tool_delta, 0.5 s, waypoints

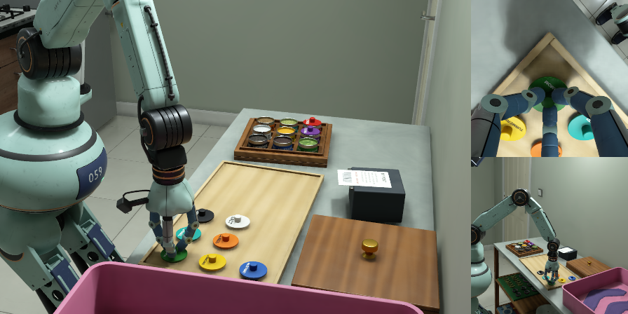R -122 651 980, 1 100 -1, 6 1 100, 11, tips 0 -15 146, 10 6 146, -12 7 146. Base. Camera 1484, 0 42 91, 100 0 0

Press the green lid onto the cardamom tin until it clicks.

R499503484500500500489t500509496i489494493m511493493
